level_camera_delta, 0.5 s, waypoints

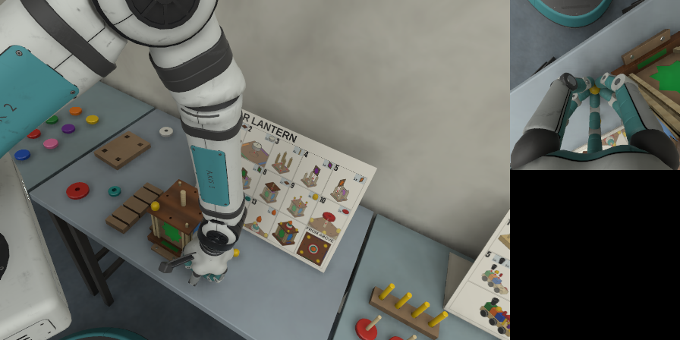R -33 724 382, -16 98 13, 38 -6 92, 15, tips 0 -15 147, 14 -5 147, 9 12 147, -10 13 146, -15 -5 147. Base. Camera 755, 9 70 71, 99 -13 0

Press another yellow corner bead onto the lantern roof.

R498399499500526500485t500504498i496501497m497496497r503496498l504501498
